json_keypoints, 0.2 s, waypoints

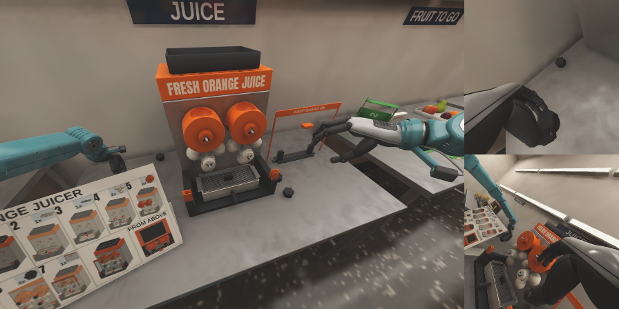R 505 -228 342, 26 51 -82, 37 73 58, 57, tips 16 11 124, 24 82 125, 6 83 125. L 592 487 118, -18 -7 -98, -86 -47 19, 37, tips 15 -20 124, 24 -72 125, 6 -73 126. Base. Head 3 39. Camera 164 4 594, 77 4 -63, 5 -100 0
{"right": {"points": [473.4, -290.0, 440.2, 490.4, -256.3, 320.0, 518.7, -200.2, 364.3], "thumb": [15.6, 10.6, 124.2], "index": [23.9, 82.2, 125.1], "middle": [6.3, 82.7, 125.4]}, "left": {"points": [613.7, 495.4, 236.2, 567.7, 473.5, 123.9, 617.2, 500.6, 113.0], "thumb": [15.2, -20.1, 124.3], "index": [24.1, -72.3, 125.3], "middle": [6.1, -72.7, 125.6]}, "base": [0.0, 0.0, 0.000], "head": [0.048, 0.687]}

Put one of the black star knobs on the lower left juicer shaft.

{"right": {"points": [473.6, -289.9, 440.1, 490.5, -256.3, 319.8, 518.9, -200.0, 364.2], "thumb": [15.3, 10.3, 124.2], "index": [23.9, 82.4, 125.1], "middle": [5.8, 83.4, 125.0]}, "left": {"points": [614.4, 489.3, 238.9, 574.5, 471.1, 125.2, 611.4, 490.5, 117.1], "thumb": [16.3, -37.3, 120.4], "index": [23.0, -63.3, 123.6], "middle": [5.9, -63.7, 122.7]}, "head": [0.046, 0.687]}
